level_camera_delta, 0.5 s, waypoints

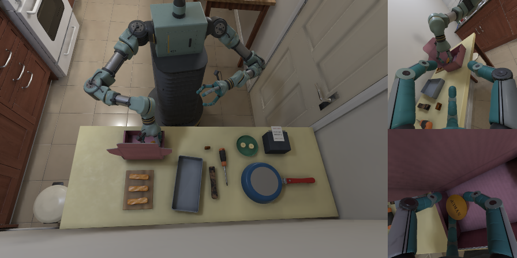R -97 1004 336, 16 84 -52, -52 52 68, 49, tips 0 -32 146, 28 16 147, -28 16 147. L 141 920 594, -87 9 -49, -46 24 85, 67, tips 0 42 146, 36 -21 146, -36 -21 146. Base. Camera 1079, 9 91 40, 99 -10 0

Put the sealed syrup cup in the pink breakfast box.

R500540496500499499485t500500500i491498498m508499497 L499499500500500500501t500500501i500500500m500500500
